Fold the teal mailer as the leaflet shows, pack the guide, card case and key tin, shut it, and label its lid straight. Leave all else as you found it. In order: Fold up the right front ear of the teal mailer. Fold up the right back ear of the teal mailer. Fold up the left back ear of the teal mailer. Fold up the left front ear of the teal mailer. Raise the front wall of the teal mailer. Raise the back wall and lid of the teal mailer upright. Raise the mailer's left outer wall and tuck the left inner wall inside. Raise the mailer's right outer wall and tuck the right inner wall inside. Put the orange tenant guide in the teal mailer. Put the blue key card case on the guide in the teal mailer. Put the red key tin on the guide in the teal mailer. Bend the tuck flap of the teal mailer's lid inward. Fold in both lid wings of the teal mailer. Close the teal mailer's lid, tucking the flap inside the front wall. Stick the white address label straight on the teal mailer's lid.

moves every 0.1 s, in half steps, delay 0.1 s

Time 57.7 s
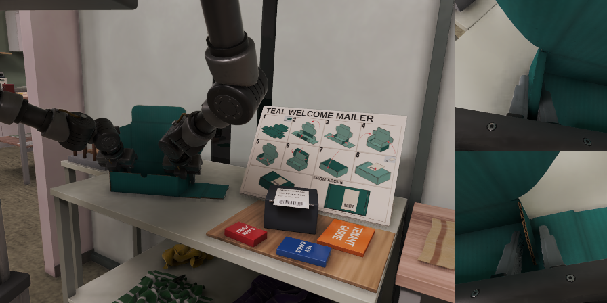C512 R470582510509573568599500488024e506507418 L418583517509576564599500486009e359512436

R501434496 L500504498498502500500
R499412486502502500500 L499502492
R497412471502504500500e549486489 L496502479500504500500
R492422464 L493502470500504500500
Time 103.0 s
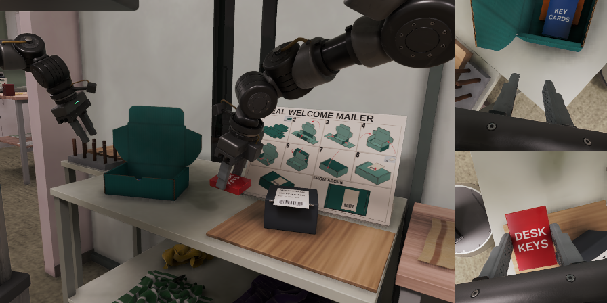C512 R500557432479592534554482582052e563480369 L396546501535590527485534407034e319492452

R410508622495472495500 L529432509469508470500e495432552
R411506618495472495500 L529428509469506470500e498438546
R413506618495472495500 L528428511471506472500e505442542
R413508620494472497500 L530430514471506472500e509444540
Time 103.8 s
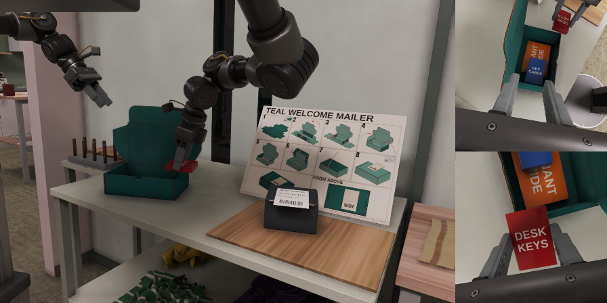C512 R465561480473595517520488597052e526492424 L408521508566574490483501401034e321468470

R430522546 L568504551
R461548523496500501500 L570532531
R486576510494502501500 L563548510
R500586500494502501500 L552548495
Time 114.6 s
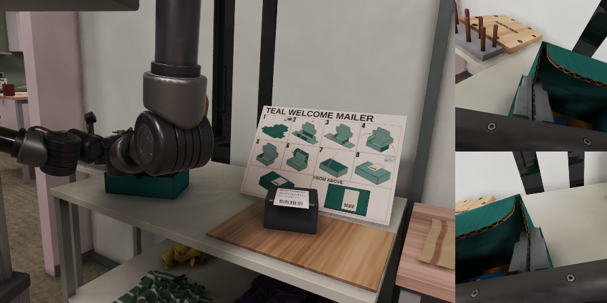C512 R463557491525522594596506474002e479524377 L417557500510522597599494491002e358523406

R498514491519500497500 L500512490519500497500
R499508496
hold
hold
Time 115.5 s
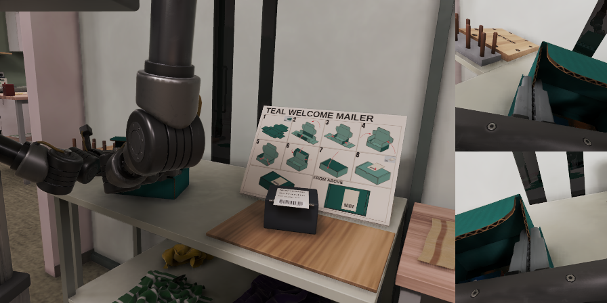C512 R463559490525510596596507474002e476523377 L417559498510511599599493490002e362523404

hold
hold
hold
L497496493
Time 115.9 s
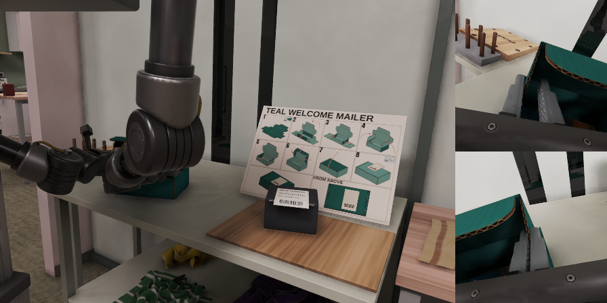C512 R463559490525510596596507474002e476523377 L417559498510511599599493490020e363523404

L490484457502496498500
L477470425502496500500
L457464427499506508500e409506463
R500500498 L439462464494524519500
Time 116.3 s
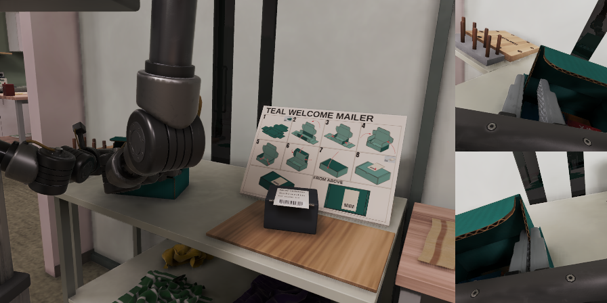C512 R463559490525510596596507475002e476523377 L414556489509510599599494492020e359524399

L434444506488546532500
L447424533482562541500
L484416552479572545500
L521428561479574547500
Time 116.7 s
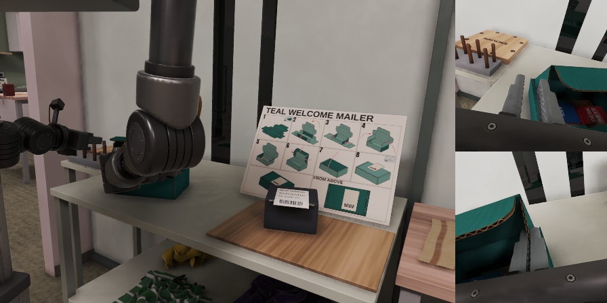C512 R463559490525511596596507474002e476524377 L404544490535524591592512462020e327519406

R500502502 L555454567481570547500
L576484571481566547500
L593510570481566547500e539402672
L604538562479572549500e593408670
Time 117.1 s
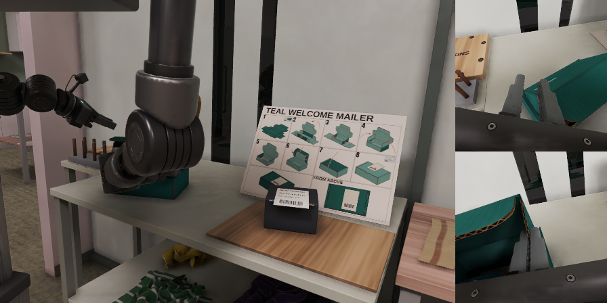C512 R462559490525510596596507474002e475524377 L415537503560548564559528424020e310499436

L611560549476578555500
L600568529473580556500
R502500500 L581560511474576554500e688410608
L542544492481550537500e629436562
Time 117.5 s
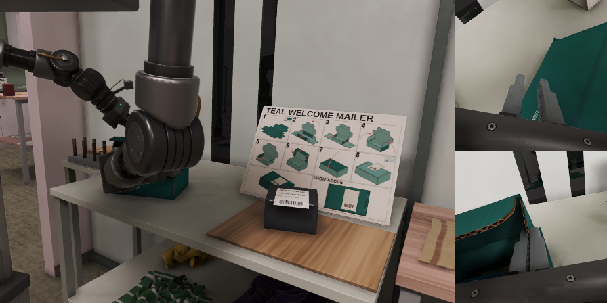C512 R462559490525510596596507474002e475524377 L435548511561575524504527404020e334483465

L514528480
L493518480
hold
hold
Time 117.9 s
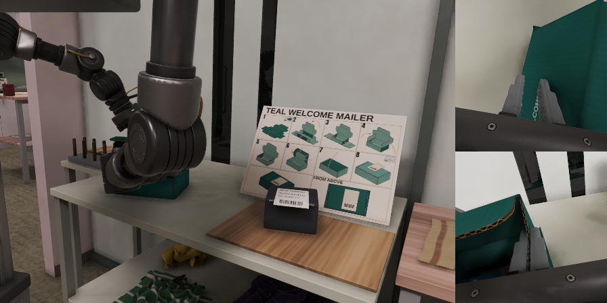C512 R463559490525511596596506474002e476524377 L438553508554583510486520403020e349476472

hold
hold
hold
R502502500500500500528
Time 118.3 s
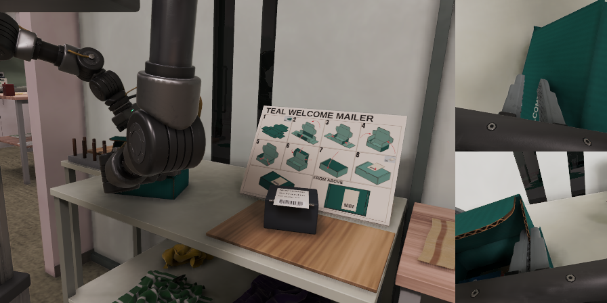C512 R462559490525511596596507475002e476524377 L439553508554583510486520403020e349477472

hold
hold
hold
hold
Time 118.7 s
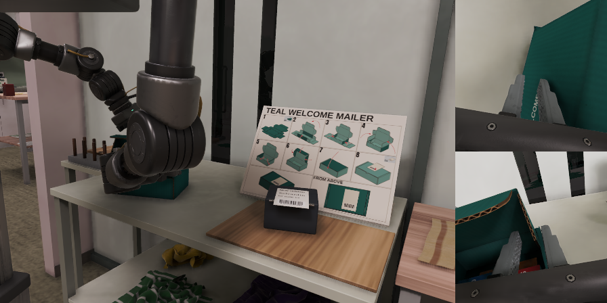C512 R463559490525511596596506474030e476524377 L439553508554583510486520403020e349476472

hold
R499496494 L500500498500502500500
R497488463502498500500 L499502496500504500500
R492480423502496498500e532504435 L497502493500504500500
R489478392500486488500 L498504491
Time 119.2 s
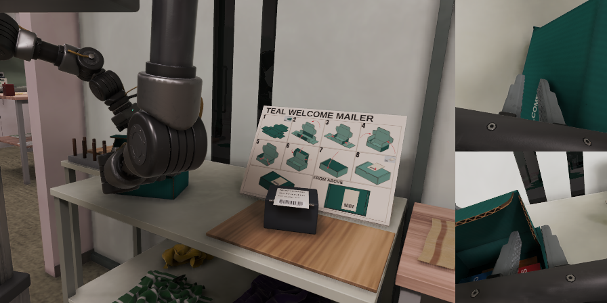C512 R462558486524510597597507475030e477524375 L439553508555583509485520403020e349476472

R483480383497474473500 L498506491
R468488398492458456500 L499510494
R447492425489446441500 L499514496
R426494462486438432500 L500520498
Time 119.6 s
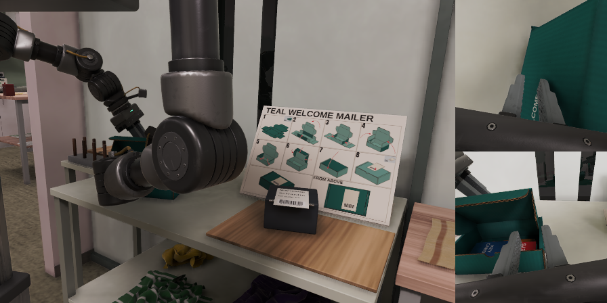C512 R457555466507511599599486495030e491524358 L438554507555583509485521403020e349477472

R412492490484436430500 L500524502
R405488519484434430500e571486578 L500524502
R406488534484434430500e560484605 L498522502
R418490546484434430500 L500518502
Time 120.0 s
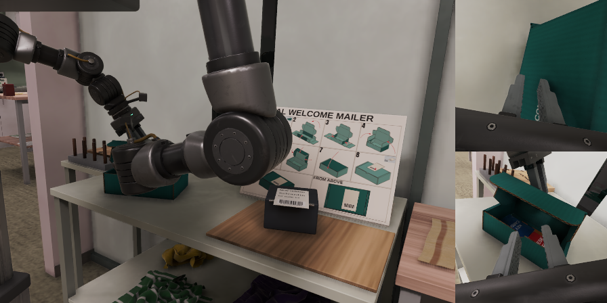C512 R441553464474526593577447536030e507521363 L438557507555583509485520403020e350478471

R434498549484434430500
R461508546486438434500 L499510504
R483516536486448443500
R498514520491466462500
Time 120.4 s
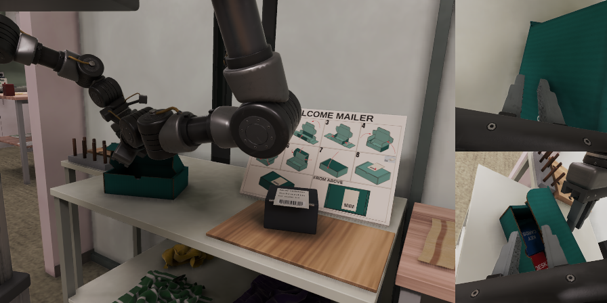C512 R429553472456550574527428564030e516516387 L438558507555583509484520403020e351479471

hold
L498504500
hold
hold
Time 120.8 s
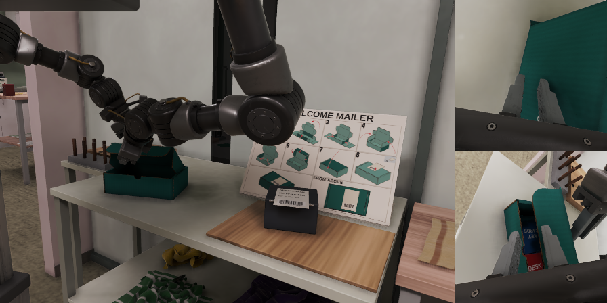C512 R429554474455557568511428568030e520512396 L438558507555583509484520403020e351479471

hold
hold
R501500504
hold
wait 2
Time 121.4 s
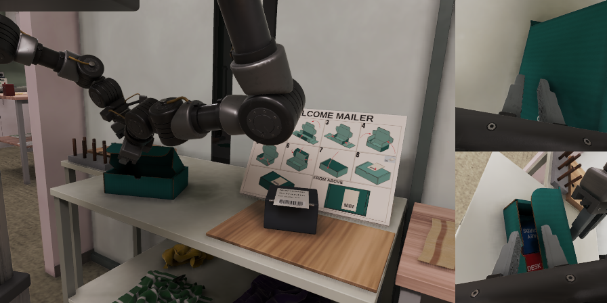C512 R430554474455557568511428568030e520512396 L438558507555583509484520403020e351479471

R497510504500504500500 L498504498500504500500
R497522508500506500500 L500504498500506500500
R497530514
R500530520 L498502498
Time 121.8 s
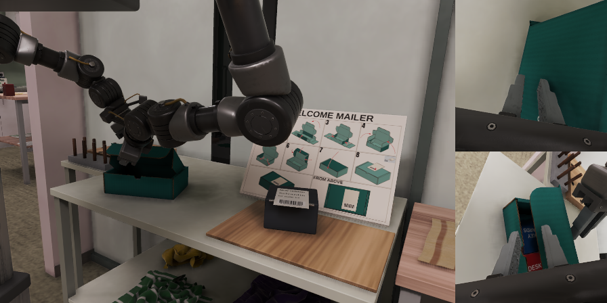C512 R429556475456557569512428568030e518513396 L438559507555583508483521404020e351479471

R504526523
R504520525
R504516523
R504514521 L498504498
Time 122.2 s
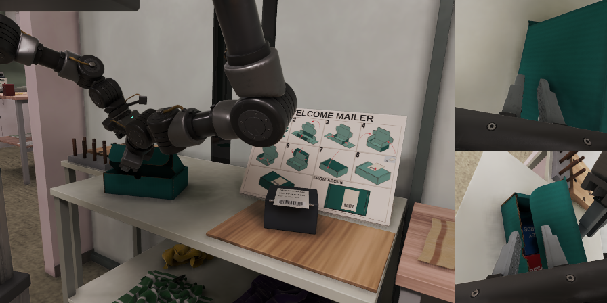C512 R430561479456557569513428568030e516513397 L438559507555583508482521404020e351479471

R503520515 L499508494
R501526506 L498512491
R500532500 L498516489
R499532496 L498518491
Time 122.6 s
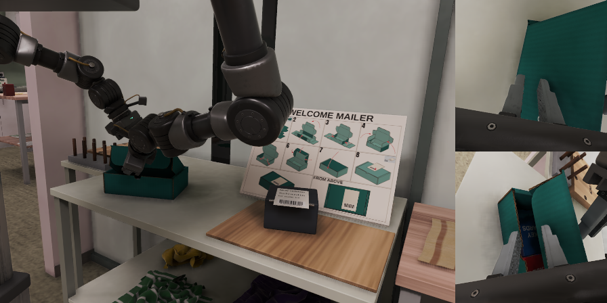C512 R430564481456557569513428568030e515513398 L438559507555583508482521404020e351479471

R499532496 L498518491
R501528496 L499516494
R500518500 L499512496
hold
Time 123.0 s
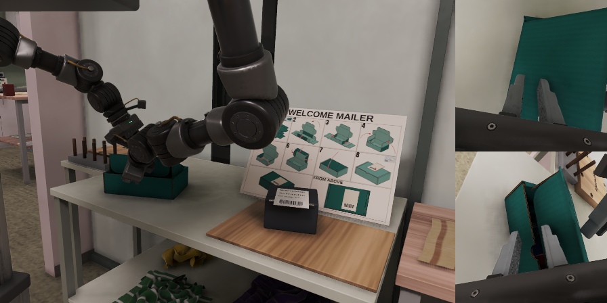C512 R430571480456557569513428568030e512515397 L438562505555583508482521404020e351481470

hold
hold
R520476479 L500506498
R544452457498502500500 L501510496500498500500
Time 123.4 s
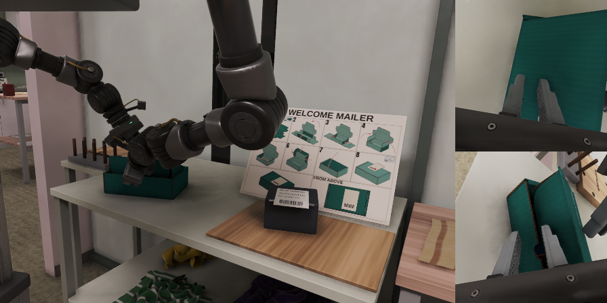C512 R430571480456557569513428568030e512515397 L438562505555583508482521404020e351481470

R584432450497508493500e592472462 L499514494
R610430455496512489500 L499514494
R628438456494516487500 L499512494
R633452449492516486500 L499514496
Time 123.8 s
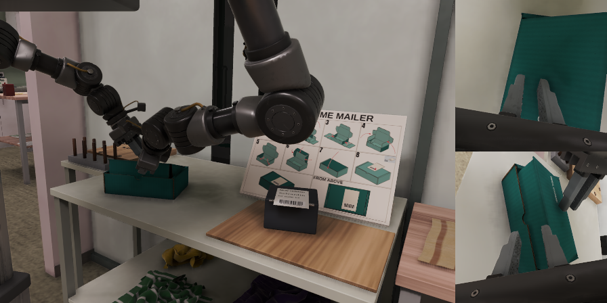C512 R446559471463561570513429569030e527510391 L438564504555583508483521404020e351482469

R630472434493516484500 L499516496
R630486422493516484500 L498514498
R628494412493518484500 L498512498
R628496412493518484500e568442419 L500514498
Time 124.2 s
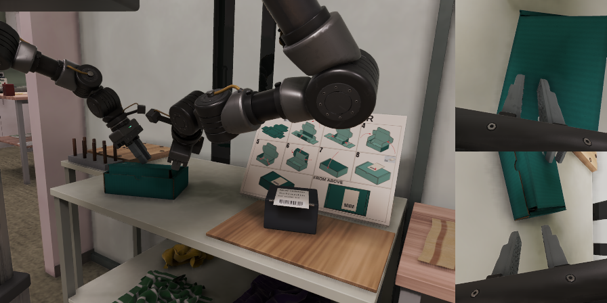C512 R471554458477567570514431571030e544501378 L438565504555583508483521404020e351483468

R626496413493518484500e563438424 L500514498
R628496414493518484500e560430428 L500514498
R628498412493518484500e553426431 L500514500
R628496412493516484500 L500514500
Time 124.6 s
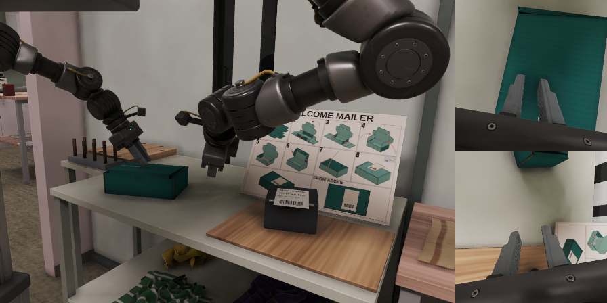C512 R496553441492572569516433573030e556489363 L438567504555583508483521404020e352483468

R626496411493516484500 L500512500
R625496415495516485500 L500514500
R621500417495518485500 L500516500
R614504421495516485500 L500514500
